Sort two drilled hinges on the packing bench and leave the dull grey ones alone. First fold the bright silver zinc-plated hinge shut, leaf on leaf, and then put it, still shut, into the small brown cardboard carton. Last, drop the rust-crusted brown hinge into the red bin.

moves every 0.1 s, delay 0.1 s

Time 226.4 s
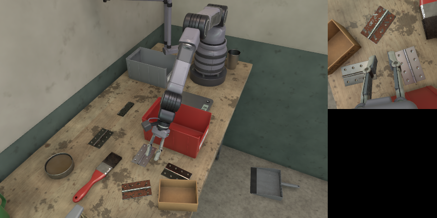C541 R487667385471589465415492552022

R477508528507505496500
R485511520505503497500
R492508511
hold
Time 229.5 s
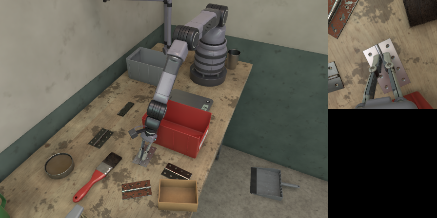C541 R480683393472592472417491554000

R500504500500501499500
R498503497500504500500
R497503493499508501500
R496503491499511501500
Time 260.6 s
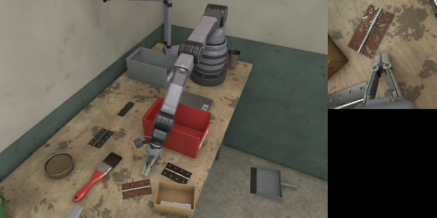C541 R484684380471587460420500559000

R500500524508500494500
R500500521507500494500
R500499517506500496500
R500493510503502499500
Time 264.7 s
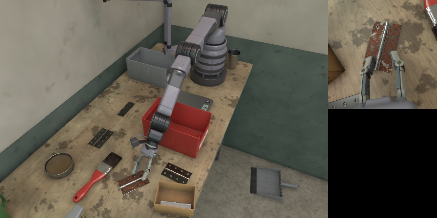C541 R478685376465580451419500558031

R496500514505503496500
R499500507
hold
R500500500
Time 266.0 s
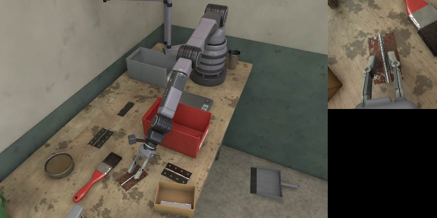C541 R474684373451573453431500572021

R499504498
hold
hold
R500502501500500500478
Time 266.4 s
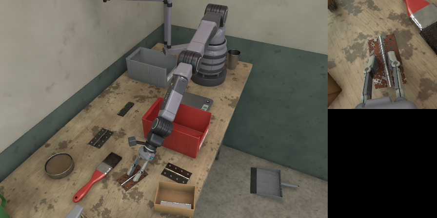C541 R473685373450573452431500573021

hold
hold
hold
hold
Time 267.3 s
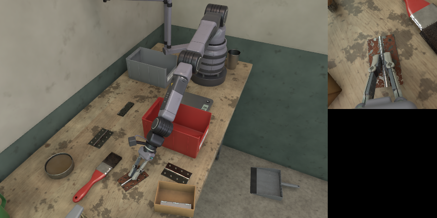C541 R474685373450572452431500573006

R507467502501504498500
R517464507501508495500
R526464512501513493500
R533468517502517493500
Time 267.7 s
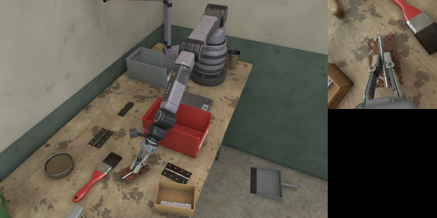C541 R478671375450575457437502578006

R535468520502519494500
R534465522500519496500
R531463523499518497500
R530464524498518498500
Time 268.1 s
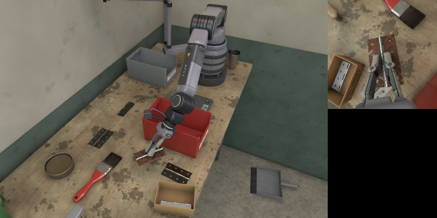C541 R492657384446579472460505592006

R529467528498519500500
R529472533499518501500
R528481538500518502500
R527491543502518503500
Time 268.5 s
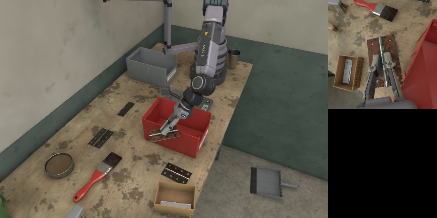C541 R504644397440579485485508599006

R524503544504516505500
R520511542505513505500
R515513535504510504500
R511511528504508504500
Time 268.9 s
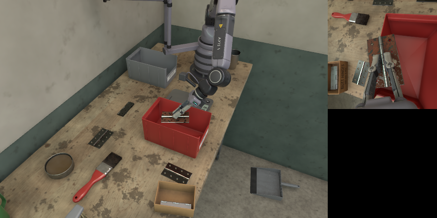C541 R513646415433575502506503600006

R507507516
hold
hold
hold
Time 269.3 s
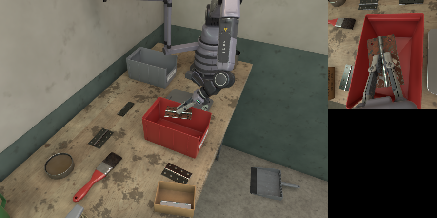C541 R515648420432573507511500599006

R500511500
R500523500
R500528500
R500526500
R500520500
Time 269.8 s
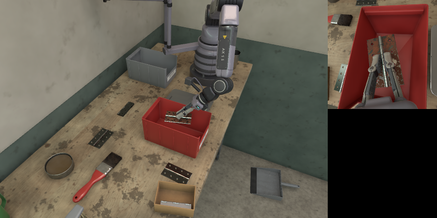C541 R515657421431572508511500599006

R500513500500500500516
R500506500
hold
hold
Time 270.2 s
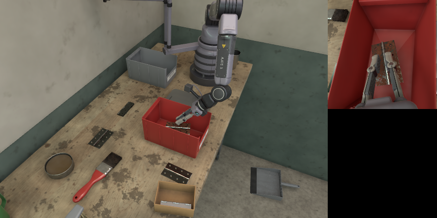C541 R515662420431572507511500599017

hold
hold
hold
hold
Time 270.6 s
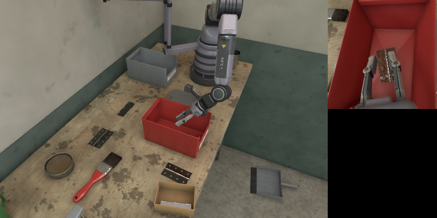C541 R515662420431572507511500599022

R500484499500500500503
R500468498500500500515
R502455498
R506450498500500500529
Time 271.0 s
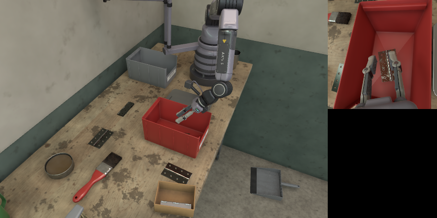C541 R515654420431572507511500599029

R510447498
R514450499500500501528
R515457499
R513466500500501500500
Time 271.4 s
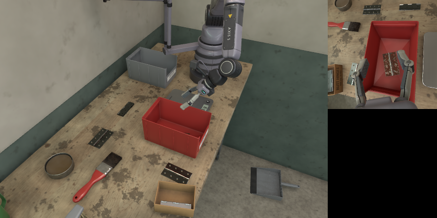C541 R520632420431572507511500599064

R508480500
R503493500500500499500
hold
hold
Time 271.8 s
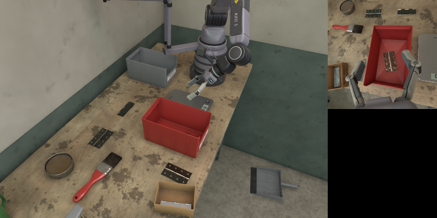C541 R523625420432573507511500599070

hold
hold
hold
hold
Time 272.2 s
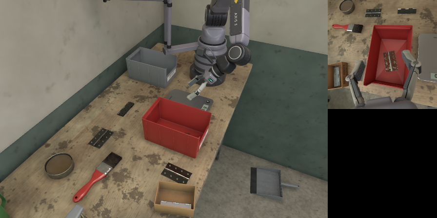C541 R523625420432573507511500599070

hold
hold
hold
hold
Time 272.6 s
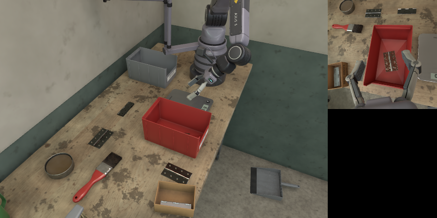C541 R523625420432573507511500599070

done
